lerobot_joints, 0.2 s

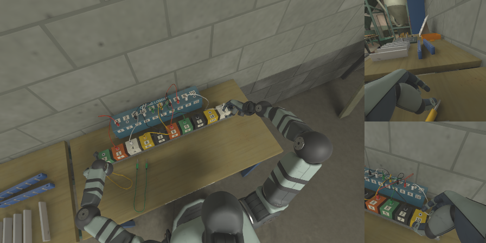R joints 165 26 -26 110 -30 -18 0, 506 -304 1069, 7 57 -82, 99 -13 -1, 16, tips 12 19 104, 13 59 105, 5 36 62, -8 34 56. L joints 83 48 82 71 72 54 53, 597 481 850, 65 18 -74, 28 -96 1, 8, tips 12 -24 105, 13 -54 105, 5 -37 62, -8 -34 56. Torso joints 701. Base. Camera 120 28 1915, 45 -12 -89, -37 -93 -6
{"right_j1.pos": 164.6, "right_j2.pos": 26.0, "right_j3.pos": -25.6, "right_j4.pos": 110.1, "right_j5.pos": -29.7, "right_j6.pos": -18.2, "right_j7.pos": -0.2, "right_grip.pos": 19, "right_thumb_x.pos": 12.4, "right_thumb_y.pos": 19.4, "right_thumb_z.pos": 104.0, "right_index_x.pos": 12.6, "right_index_y.pos": 59.1, "right_index_z.pos": 105.0, "right_middle_x.pos": 5.2, "right_middle_y.pos": 36.1, "right_middle_z.pos": 62.2, "right_ring_x.pos": -8.2, "right_ring_y.pos": 34.1, "right_ring_z.pos": 55.6, "left_j1.pos": 82.7, "left_j2.pos": 48.3, "left_j3.pos": 82.2, "left_j4.pos": 71.2, "left_j5.pos": 71.8, "left_j6.pos": 53.6, "left_j7.pos": 52.5, "left_grip.pos": 11, "left_thumb_x.pos": 12.4, "left_thumb_y.pos": -24.5, "left_thumb_z.pos": 104.6, "left_index_x.pos": 12.9, "left_index_y.pos": -54.4, "left_index_z.pos": 105.3, "left_middle_x.pos": 5.4, "left_middle_y.pos": -36.7, "left_middle_z.pos": 62.4, "left_ring_x.pos": -8.2, "left_ring_y.pos": -33.7, "left_ring_z.pos": 55.8, "t1.pos": 700.5, "forward.pos": 0.0, "left.pos": 0.0, "turn_left.pos": 0.0}

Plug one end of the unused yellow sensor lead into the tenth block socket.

{"right_j1.pos": 164.7, "right_j2.pos": 26.0, "right_j3.pos": -25.7, "right_j4.pos": 110.1, "right_j5.pos": -29.7, "right_j6.pos": -18.2, "right_j7.pos": -0.2, "right_grip.pos": 19, "right_thumb_x.pos": 12.2, "right_thumb_y.pos": 19.4, "right_thumb_z.pos": 104.1, "right_index_x.pos": 13.0, "right_index_y.pos": 58.9, "right_index_z.pos": 105.1, "right_middle_x.pos": 5.1, "right_middle_y.pos": 36.0, "right_middle_z.pos": 61.6, "right_ring_x.pos": -8.2, "right_ring_y.pos": 34.1, "right_ring_z.pos": 55.7, "left_j1.pos": 81.0, "left_j2.pos": 45.8, "left_j3.pos": 80.5, "left_j4.pos": 66.6, "left_j5.pos": 66.7, "left_j6.pos": 52.7, "left_j7.pos": 49.8, "left_grip.pos": 10, "left_thumb_x.pos": 12.4, "left_thumb_y.pos": -24.6, "left_thumb_z.pos": 104.6, "left_index_x.pos": 12.2, "left_index_y.pos": -54.0, "left_index_z.pos": 105.6, "left_middle_x.pos": 4.9, "left_middle_y.pos": -36.7, "left_middle_z.pos": 62.4, "left_ring_x.pos": -8.2, "left_ring_y.pos": -34.4, "left_ring_z.pos": 55.5, "t1.pos": 700.5, "forward.pos": -0.1, "left.pos": 0.1, "turn_left.pos": 0.0}
